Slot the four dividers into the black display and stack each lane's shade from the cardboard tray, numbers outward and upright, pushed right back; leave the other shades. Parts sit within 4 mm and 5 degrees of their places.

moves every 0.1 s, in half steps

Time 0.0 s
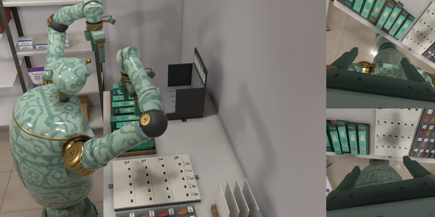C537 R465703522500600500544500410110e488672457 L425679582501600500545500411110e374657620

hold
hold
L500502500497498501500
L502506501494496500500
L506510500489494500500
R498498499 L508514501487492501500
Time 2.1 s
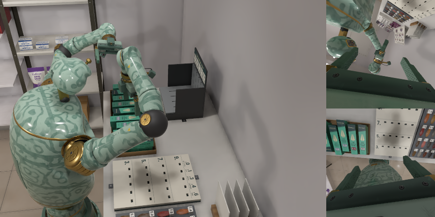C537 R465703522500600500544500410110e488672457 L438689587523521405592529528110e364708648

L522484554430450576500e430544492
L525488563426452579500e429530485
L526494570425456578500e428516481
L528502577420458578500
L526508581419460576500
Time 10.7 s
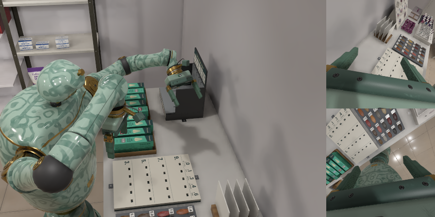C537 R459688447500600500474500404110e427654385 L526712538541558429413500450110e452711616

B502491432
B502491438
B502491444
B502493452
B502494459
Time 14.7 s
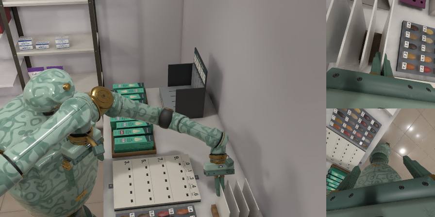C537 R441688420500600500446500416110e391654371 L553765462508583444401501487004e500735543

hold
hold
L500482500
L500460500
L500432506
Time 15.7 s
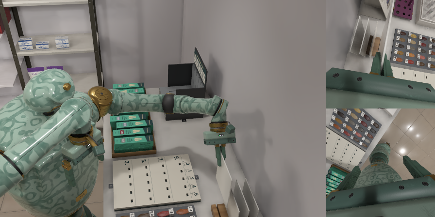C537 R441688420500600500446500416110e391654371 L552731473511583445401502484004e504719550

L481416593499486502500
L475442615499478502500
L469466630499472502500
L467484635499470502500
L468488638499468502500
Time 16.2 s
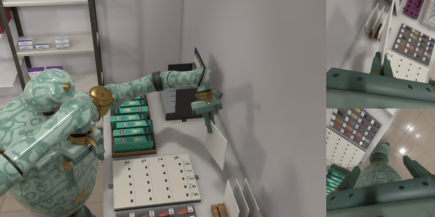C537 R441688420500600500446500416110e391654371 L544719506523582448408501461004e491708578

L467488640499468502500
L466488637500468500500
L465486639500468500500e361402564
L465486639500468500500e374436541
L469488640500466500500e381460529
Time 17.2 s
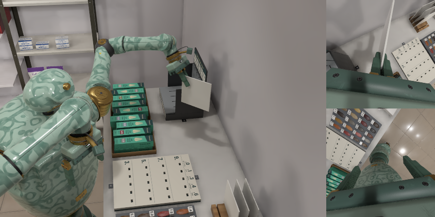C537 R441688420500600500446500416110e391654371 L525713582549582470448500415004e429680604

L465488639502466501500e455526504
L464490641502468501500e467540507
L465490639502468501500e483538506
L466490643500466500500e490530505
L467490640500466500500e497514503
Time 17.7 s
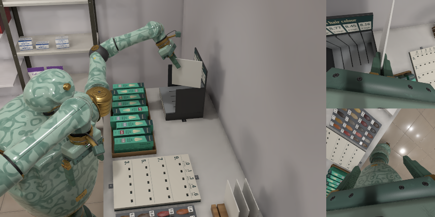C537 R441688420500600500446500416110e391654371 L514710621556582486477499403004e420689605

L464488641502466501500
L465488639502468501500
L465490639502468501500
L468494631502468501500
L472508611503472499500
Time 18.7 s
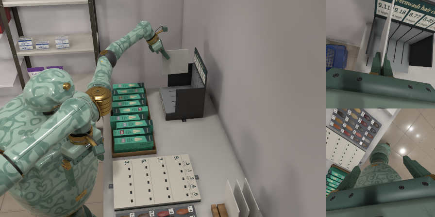C537 R441688420500600500446500416110e391654371 L502728668558581509515500401004e429697606

L504594501
L503586499501500498500
L501566498
L501540498
L500518500
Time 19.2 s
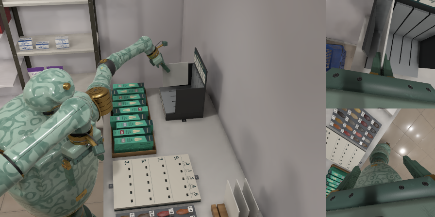C537 R441688420500600500446500416110e391654371 L503747668559580509516500401004e427709606

hold
L498498499
hold
L500498500
L509504499
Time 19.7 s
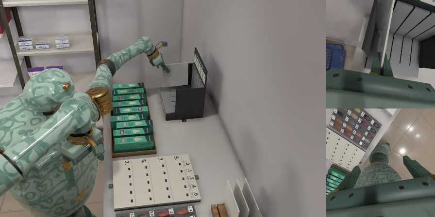C537 R441688420500600500446500416110e391654371 L503748668559580509516500401004e427709606

L519510496
L523514496502502501500
L525514497
L523512496502500501500
L519510496
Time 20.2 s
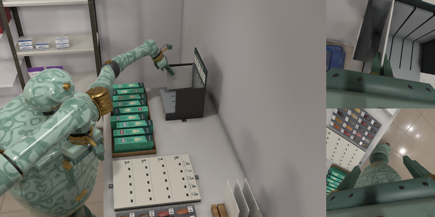C537 R441688420500600500446500416110e391654371 L510752667558581510515501401004e432710606

L511506498
L508500501
L504498500
L504498495
L502498494
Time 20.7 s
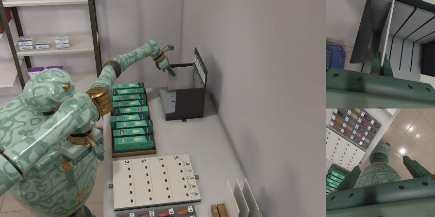C537 R441688420500600500446500416110e392654371 L511752667557581510515501401004e434710606

L502498494
L504498495
L504498495
L503500497500502500500
L506502500499502502500
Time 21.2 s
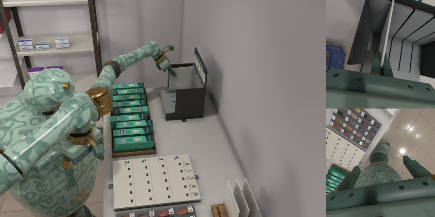C537 R441688420500600500446500416110e391654371 L512753666558581510515501401004e433710606

L508506501499502504500
L508506501
L503506499
L500504500
L499502502
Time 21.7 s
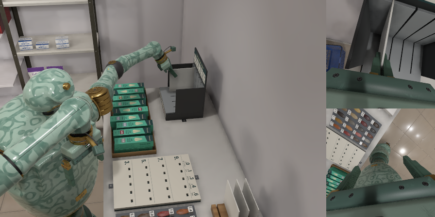C537 R440688420500600500446500416110e391654371 L513754667556582510515501401004e437710606

L500502506
L499502508
L498504510
L499502502
L501504496
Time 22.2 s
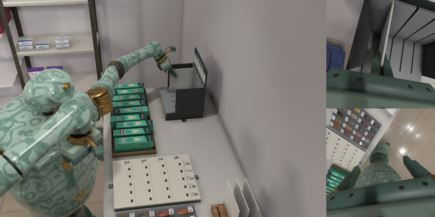C537 R441688420500600500446500416110e391654371 L513755667556582509515501401004e438711606

L501508496
L500508500500500500500
hold
hold
hold
hold
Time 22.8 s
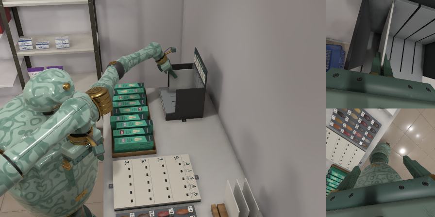C537 R441688420500600500446500416110e391654371 L513756667556582509515501401004e438711606

L500502500500500500516
hold
hold
hold
L496496500
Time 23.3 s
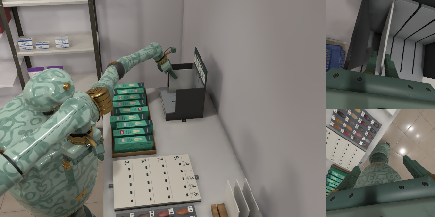C537 R441688420500600500446500416110e391654371 L514756667556583509515501401020e438711606

L488484498
L478468496
L462444494
L449426489
L453424477500504500500
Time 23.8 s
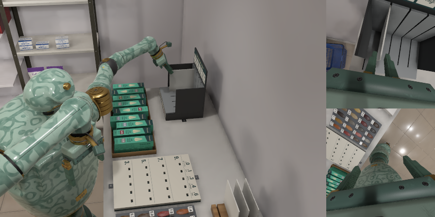C537 R441688420500600500446500416110e392654371 L505745666556582510515502401020e427706606

L466432461498510499500
L489448435498516499500
L511464412498520499500
L529478387500526500500
L540486370500532500500
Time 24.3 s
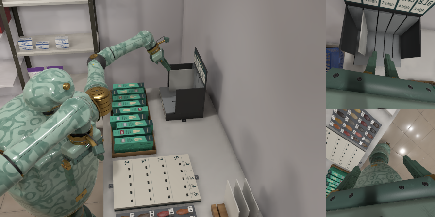C537 R441688420500600500446500416110e391654371 L505732646557582502500502400020e415701605

L546490361497534501500
L546492361497534501500
L544496358498534499500
L544498358498534499500
L544500358498534499500
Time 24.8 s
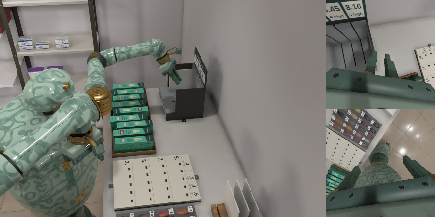C537 R441688420500600499446500416110e391654371 L517730608554583484469502405020e418698606

L544502360498534499500e554502506
L544504360498534499500e567506505
L544506360500534500500e572502502
L544508360500534500500e587500497
L543510362498534499500e591502493
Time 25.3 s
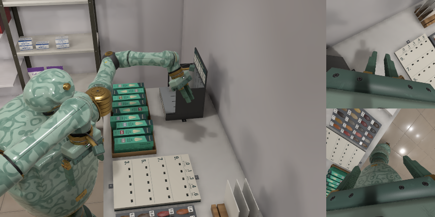C537 R441688420500600499446500416110e391654371 L529732573547583470444502417020e436698606

L540514363498532499500e596500484
L541516361500532500500e606504475
L542516364500532500500e610508466
L542518364498534499500e609510457
L540520365498532499500
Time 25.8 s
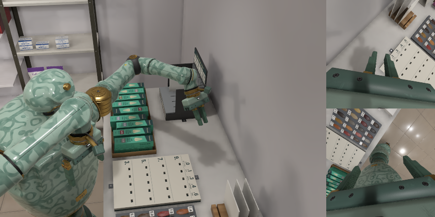C537 R441688420500600499446500416110e391654371 L542737532534583455419501441020e465700598

L540522365499532497500
L540526365499532497500
L541526368501530498500
L541528368501530498500
L539530373499530497500e577516395
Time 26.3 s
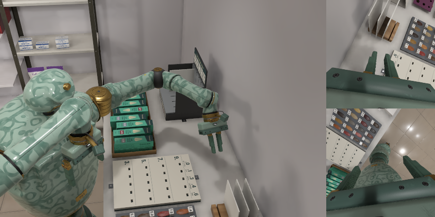C537 R441688420500600499446500416110e391654371 L553744496519583447405501468020e493704575

L533528388499526497500
L528522406499522497500
L521516435499516497500
L513510460499508497500
L507504483498504499500
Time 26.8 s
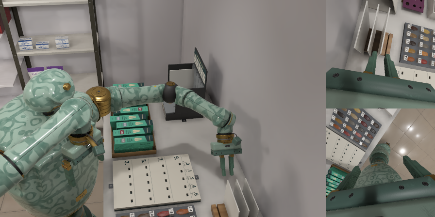C537 R441688420500600500446500416110e391654371 L560750474509583444401501486020e504708554

L501500496
hold
L500500500
hold
hold
L500516489
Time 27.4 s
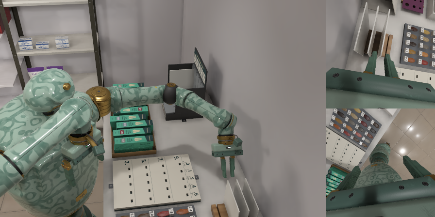C537 R441688420500600500446500416110e391654371 L561751473508582444401501487020e504708553

L500534478502500501500
L502548468
L503552465
L502546467
L501534475
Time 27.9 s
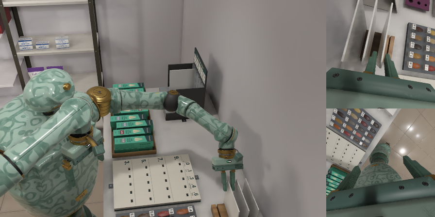C537 R441688420500600500446500416110e391654371 L561763465507583444401501487020e506714545

L501518487
L501504498500500500480
L500498500
hold
L498500499
hold
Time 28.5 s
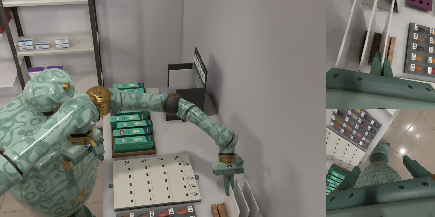C537 R441688420500600500446500416110e391654371 L562766463508583444401501487004e506715543

hold
hold
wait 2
L500480500
L499458502
L497432507e501464515
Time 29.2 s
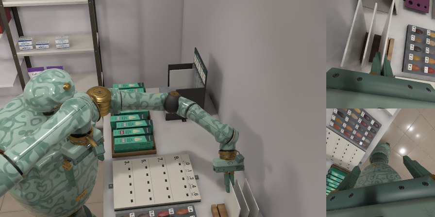C537 R441688420500600500446500416110e391654371 L561760463507583444401500487004e506713544

L496412516
L495392530
L494382543
L490382558500496500500
L484392575500490500500
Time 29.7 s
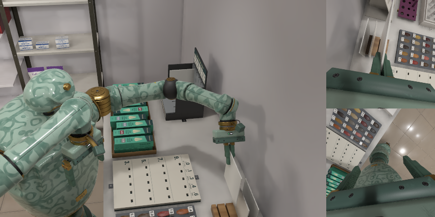C537 R441688420500600500446500416110e391654371 L560730475510583445401501484004e505701552

L475418598500482500500
L468444616500476500500
L464466632499470502500
L461482637499466502500
L460488637500466500500
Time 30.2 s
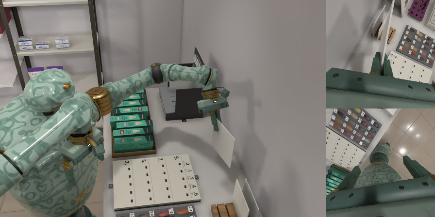C537 R441688420500600500446500416110e391654371 L550719508525582449409502458004e490698579

L457488638499466502500
L458488640499466502500
L459490639500466500500e405518566
L459490639502466501500
L458488640501464503500
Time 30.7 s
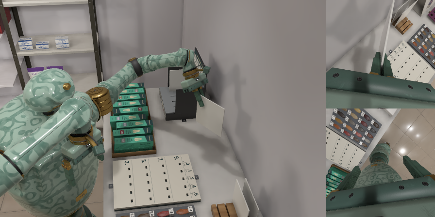C537 R441688420500600500446500416110e391654371 L538716546540582460428502431004e464702599

L457488642499464502500
L458490640500464500500e413516526
L457490642500464500500e420518518
L457488644500464500500e431512512
L457488642502464501500e434504509
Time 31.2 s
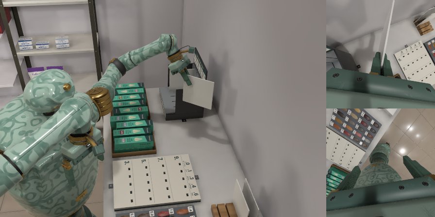C537 R441688420500600500446500416110e391654371 L527713585551582475455501411004e441707606

L457488644502464501500e442500505
L457488642500464500500e456500502
L458490640500464500500e461502500
L456490640502464501500e474494501
L456488642503464499500e480488501
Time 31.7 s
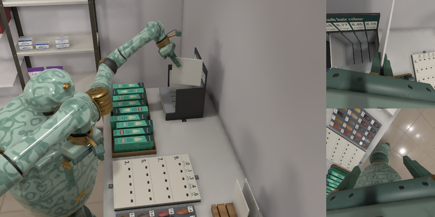C537 R441688420500600500446500416110e391654371 L514710623556583493487501401004e429706607

L456488642503464499500e489486500
L457492631502466501500e504490500
L466510609502470501500
L480530580503478499500
L490558554503486497500
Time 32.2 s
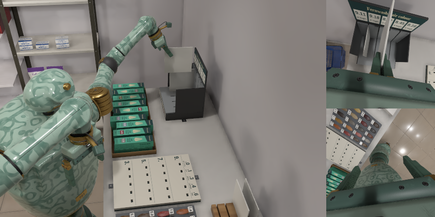C537 R441688420500600500446500416110e391654371 L506714652556582508512501401004e429705607

L498584532501492496500
L505600515
L508604507501498498500e498570489
L509598504
L510590502501500498500
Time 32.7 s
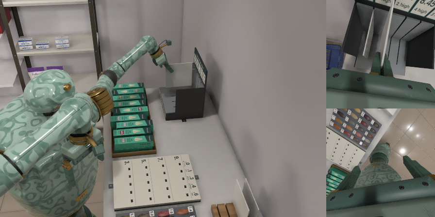C537 R441688420500600500446500416110e391655371 L508742655558581509515501401004e428722604

L506566502
L501542503
L500520500
hold
L498498499
hold
